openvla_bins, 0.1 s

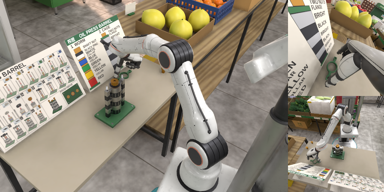R -113 -154 1518, -22 64 74, 58 -52 63, 92, tips 21 -11 176, 21 142 178, 9 62 106, -14 57 93, -30 56 85. Base. Camera 959, 6 -74 -67

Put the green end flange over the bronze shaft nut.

128 128 128 128 128 128 172 128 128 128 128 128 128 128 128 128 128 128 128 128 128 128 128 128 128
